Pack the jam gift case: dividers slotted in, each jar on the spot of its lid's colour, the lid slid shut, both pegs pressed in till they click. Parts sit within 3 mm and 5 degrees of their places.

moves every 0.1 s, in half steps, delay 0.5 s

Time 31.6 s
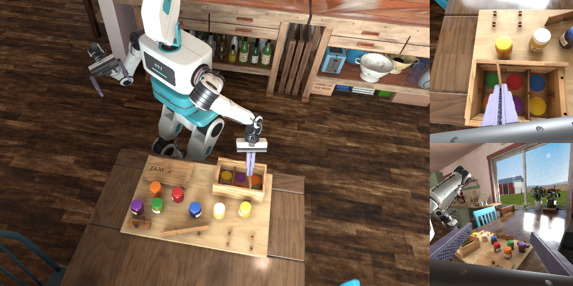C552 R391743514551507414416525452128e372804605 L543808444500591459400500498003e492694452

L500524500
L500530500
L500540500
L500542500
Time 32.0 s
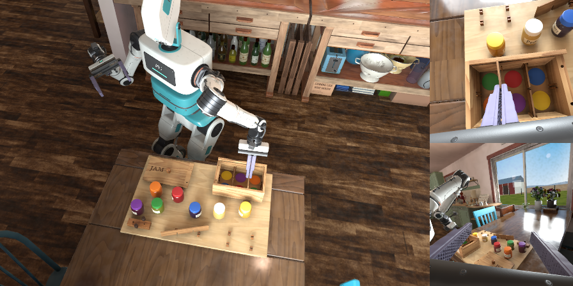C552 R391743514551507414416525452128e372804605 L543813444494591459401500514003e499698449

L500536500
L500522500
L500510500
hold
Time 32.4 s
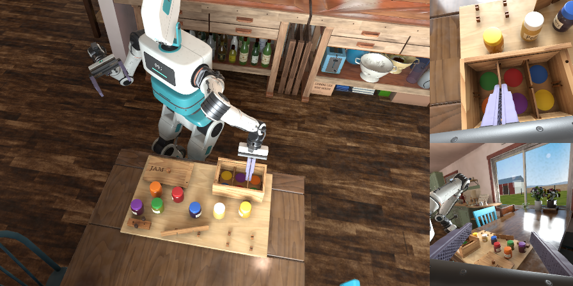C552 R391743514551507414416525452128e372804605 L543819444493591459401500516003e502702447

L500502500500500500500
hold
L500502500500500500515
hold
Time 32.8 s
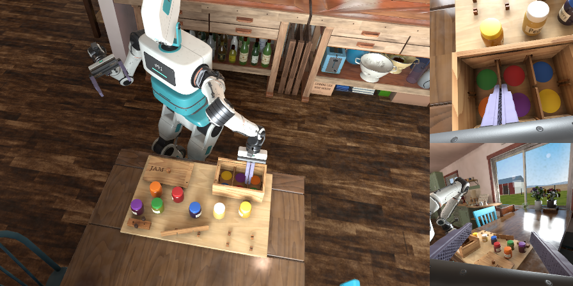C552 R391743514551507414416525452128e372804605 L543826444493591460401500516003e506707445

hold
hold
L500490500
L500474500
L496454499500502500500e477466513
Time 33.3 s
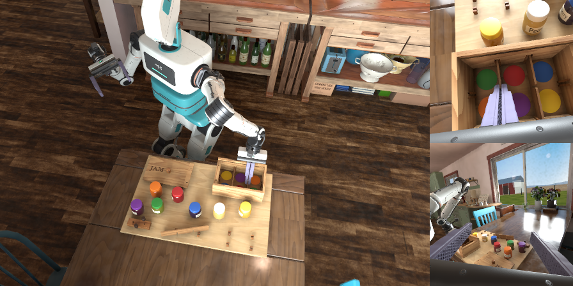C552 R391743514551507414416525452128e372804605 L543826444494592460401500516003e506707445

L493434496500504500500
L480430483500510500500
L459442465500520500500
L444460452500528500506
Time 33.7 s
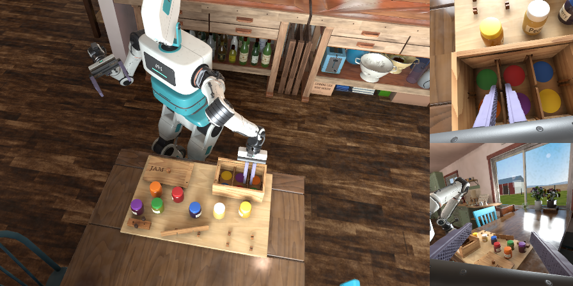C552 R391743514551507414416525452128e372804605 L543825444494591460401500516018e506706445

L436478445500534500500
L431494441499536502500e459490514
L432502439499536502500e467496510
L432502439500536500500e466502508
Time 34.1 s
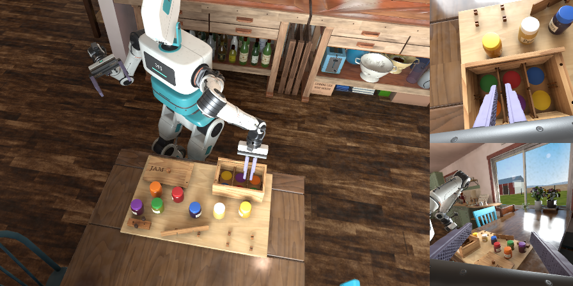C552 R391743514551507414416525452128e373804605 L541812442492591460402500520018e497698449

L431502441500536500500
L431504441497536501500
L431504441499536502500
L429502440500536500500
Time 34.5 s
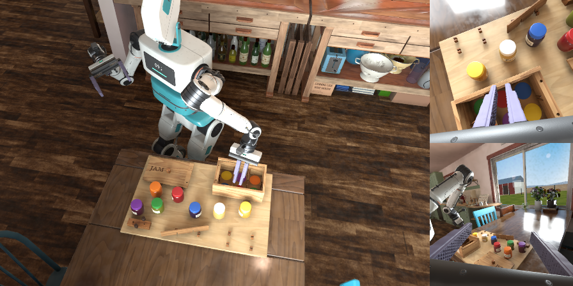C552 R391743514551507414416525452128e373804605 L527807430483592464410500543024e484694453

L429502442500536500500
L431504441497534501500
L434504440497534501500
L431504441500536500500
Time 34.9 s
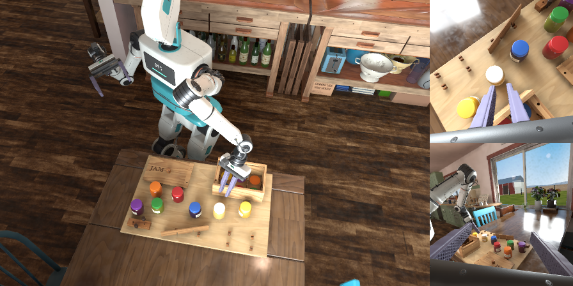C552 R391743514551507414416525452128e373804605 L512807417473591470425500566024e477695454

L431504441500536500500
L434506444499534502500
L439510448497530501500
L453514457497524501500
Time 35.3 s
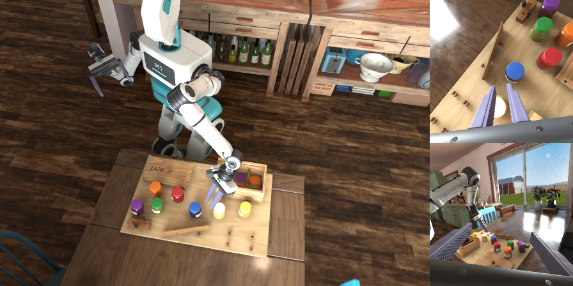C552 R391743514551507414416525452128e373804605 L497808404466591478446500584024e472700453

L467518472499516502500
L484516484500508500500
hold
L498500499497500501500
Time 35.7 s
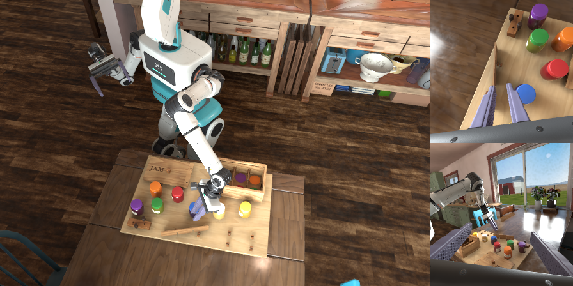C552 R391743514551507414416525452128e373804605 L481809391461592489471499596024e470708450

hold
L500500500
L498510499
L494526498
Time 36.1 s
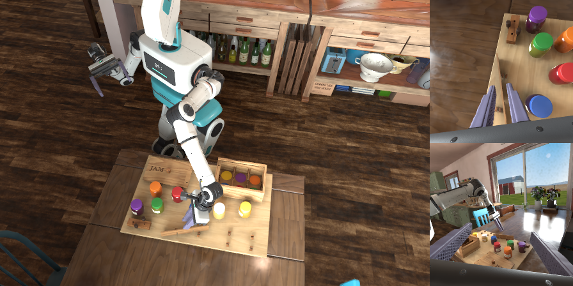C552 R391743514551507414416525452128e373804605 L474813384460592494484499599024e471715447

L492542497
L493552496
L494550498e494542494
L498542499e491540497
